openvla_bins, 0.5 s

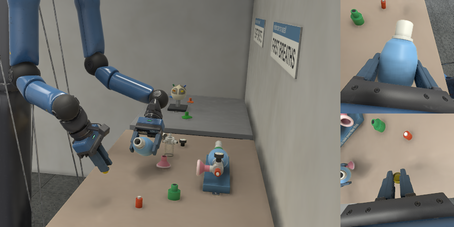R -198 156 1451, 43 77 46, -27 60 -75, 17. L -96 128 1712, -23 82 -53, -96 -10 27, 74. Base. Camera 589, 6 -97 -21

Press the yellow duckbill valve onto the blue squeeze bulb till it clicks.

172 80 187 189 126 98 1 139 123 116 109 133 132 160 128 128 128
